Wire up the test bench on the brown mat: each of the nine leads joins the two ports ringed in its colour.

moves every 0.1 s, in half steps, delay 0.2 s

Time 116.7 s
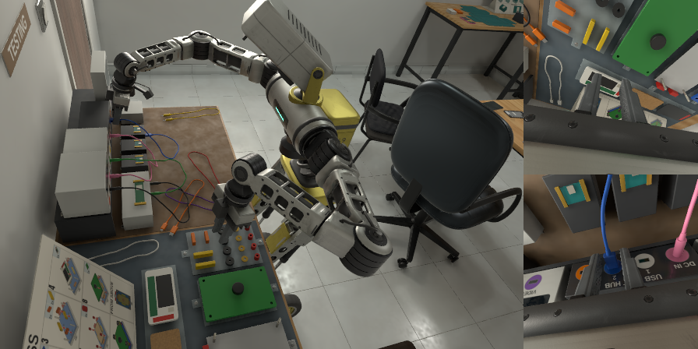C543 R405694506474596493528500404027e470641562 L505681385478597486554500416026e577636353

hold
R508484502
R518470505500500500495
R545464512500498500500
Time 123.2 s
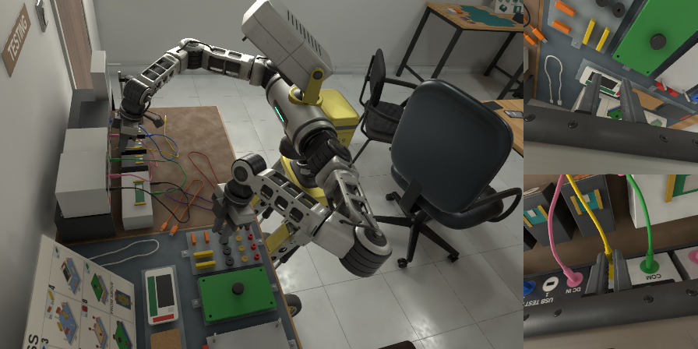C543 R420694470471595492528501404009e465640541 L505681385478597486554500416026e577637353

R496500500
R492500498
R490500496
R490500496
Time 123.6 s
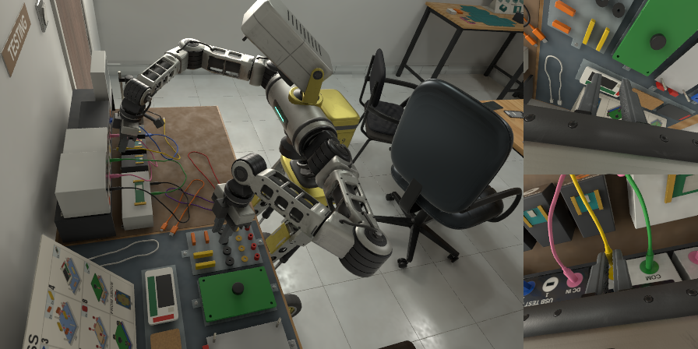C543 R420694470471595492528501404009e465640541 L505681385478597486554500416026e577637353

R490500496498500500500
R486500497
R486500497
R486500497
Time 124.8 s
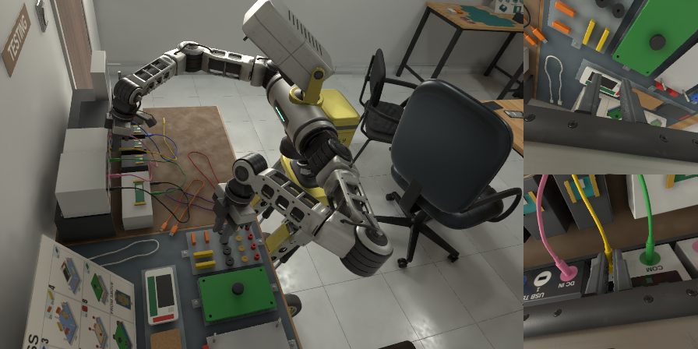C543 R415694469473596493529500404009e464641536 L506681385478597486554500416026e577637353

R470500491
R496504498500500500500
hold
hold
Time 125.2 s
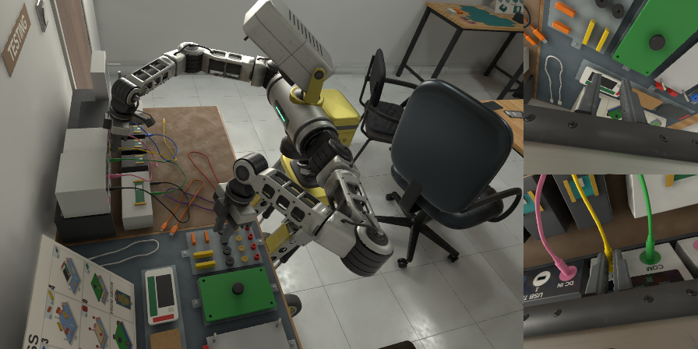C543 R415694469475597493528500404009e464641535 L506681385478596486554500416026e577637353

hold
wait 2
R498502500500500500500
hold
hold
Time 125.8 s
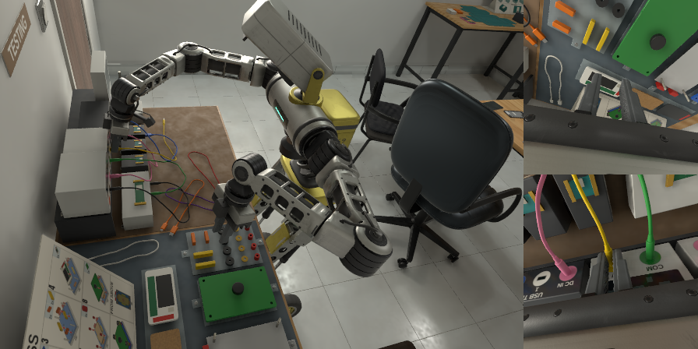C543 R415694469475597493528500404009e464641535 L505681385478597486554500416026e577637353

hold
R500500500
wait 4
R500500500500500500513
hold
hold
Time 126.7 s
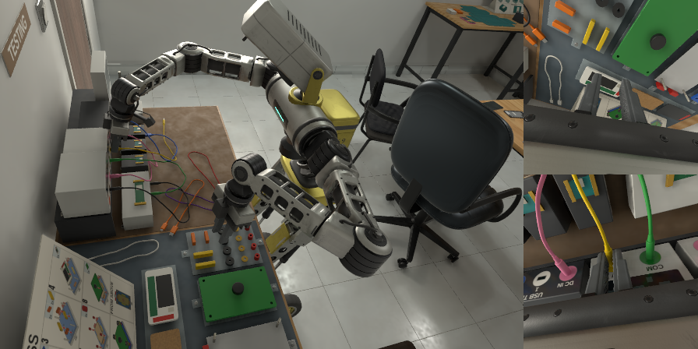C543 R415694469475597493528500404009e464641536 L505681385478597486554500416026e577637353

hold
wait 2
R504488502 L509502486
R512476504500502500500 L519502471
R532466509500508500500 L525504465
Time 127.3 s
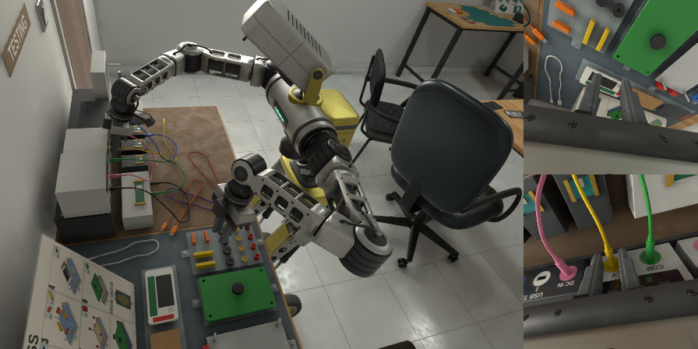C543 R415694469475597493528500404022e464641536 L505681385478597486554500416026e577637353

R553468516500518500500 L523504467
R571480527500528500500 L515502479
R578494541500538498500
R561502564500542498500
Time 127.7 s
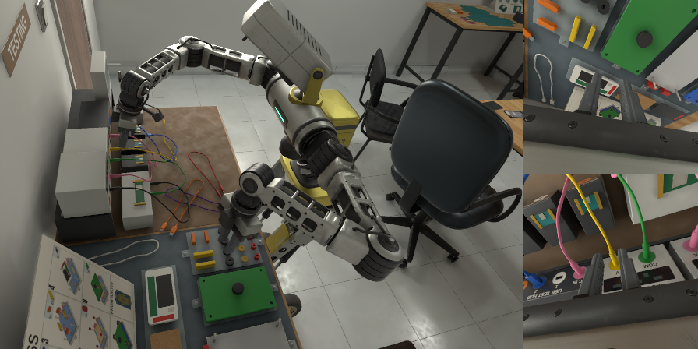C543 R423688471474596495519500402022e465637540 L510682378478597486554500416026e585641353

R537506583500544498500
R518510595500542498500
R508510600500540498500
R504510602500540498500
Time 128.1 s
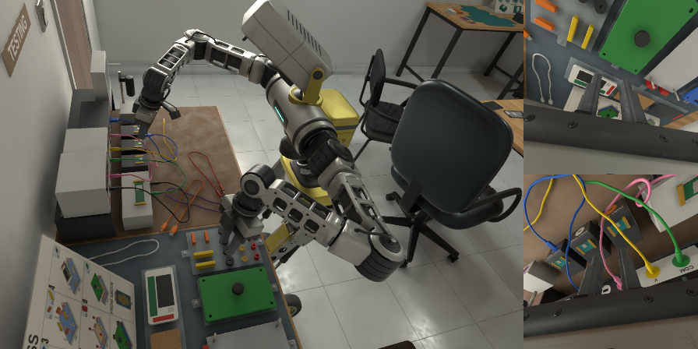C543 R435688486474597503489500401022e467636552 L510682377478597486554500416026e586641354

R504510602500540498500
R506512602500540498500
R506512602502540498500
R504510600502540498500
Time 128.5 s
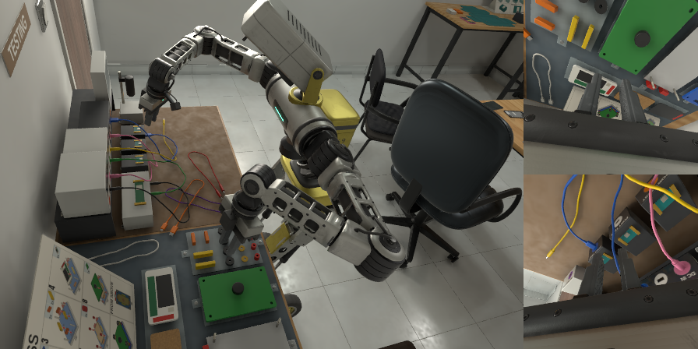C543 R436690507477597509461499408022e473638568 L510682377478597486554500416026e586641354

R504510600500540498500
R504510600500540500500e548504556
R504514598500542500500e546504548
R503530586500544500500e540508538
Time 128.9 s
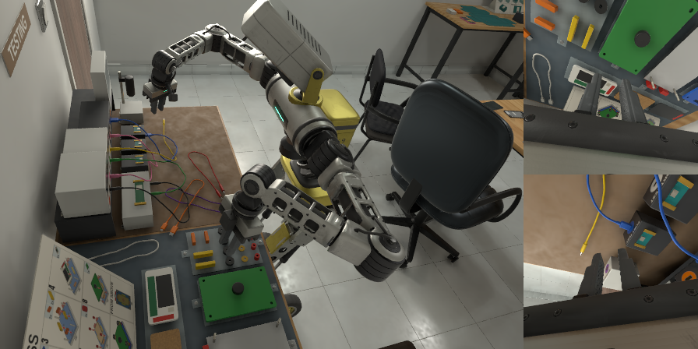C543 R437693531482597516433500426022e485640584 L510682377478597486554500416026e586641354

R503550572500544498500
R502566546500542500500
R501574522500538500500
R500562508500528500500
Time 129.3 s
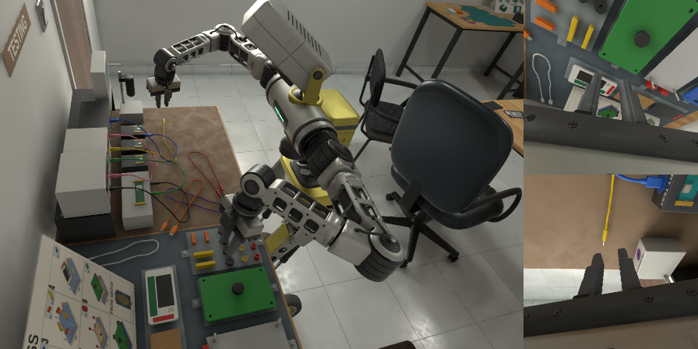C543 R437700546488597520415500448022e490642589 L510682377478597486554500416026e586641354

R500540502500516500500
R500518500
R500504498500502500500
R500500498
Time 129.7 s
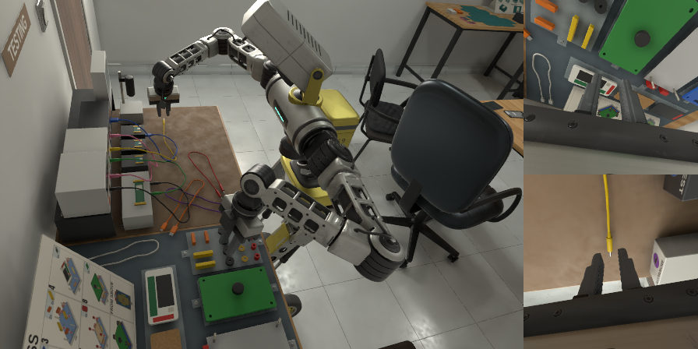C543 R437712548492597522407500464022e490645589 L510682377478597486554500416026e586641354

hold
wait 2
R498510504500508500500
R498522510500516500500
R499536514498522500500
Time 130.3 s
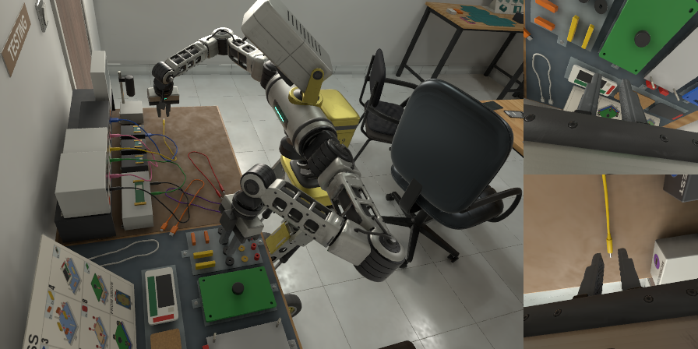C543 R437712547492597521406500465022e489646589 L510682377478597486554500416026e586641354

R499542514498524500500
R498542510500516500500
R498534504500506500500
R500520500
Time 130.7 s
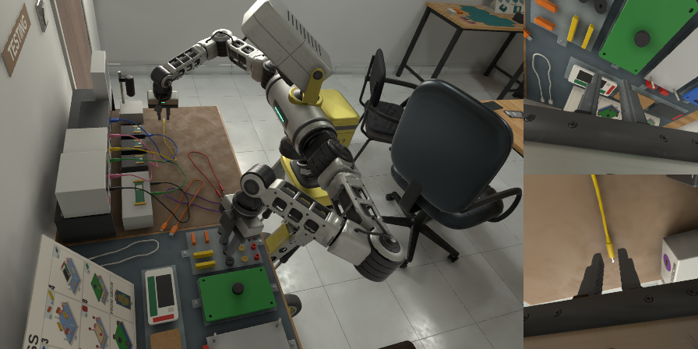C543 R437719550495598522402500478022e489647588 L510682377478597486554500416026e586641354

hold
hold
R500500500
R500500500500500500479
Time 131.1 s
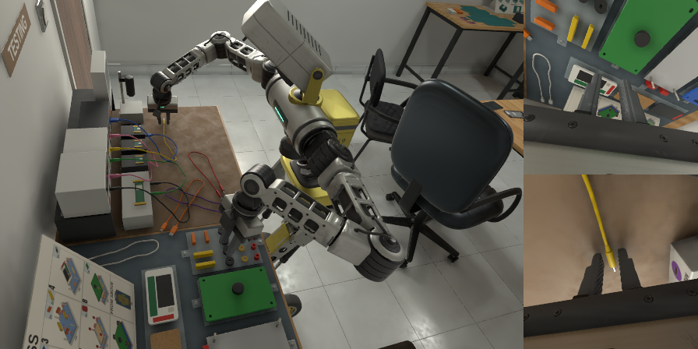C543 R437723550496598522402500481022e488649587 L510682377478597486554500416026e586641354

hold
hold
hold
hold
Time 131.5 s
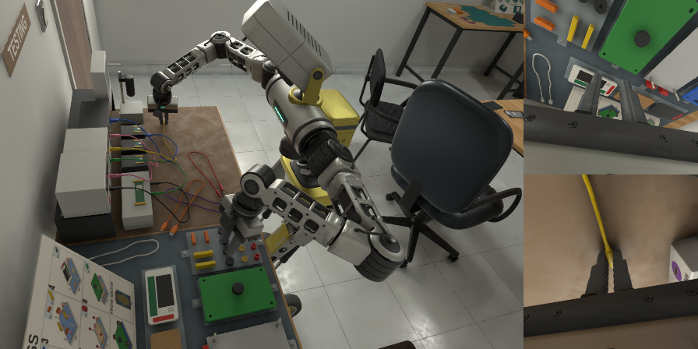C543 R437723550496598522402500481009e488649587 L510682377478597486554500416026e586641354

hold
hold
hold
R498500500
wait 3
R512490502
R530482505
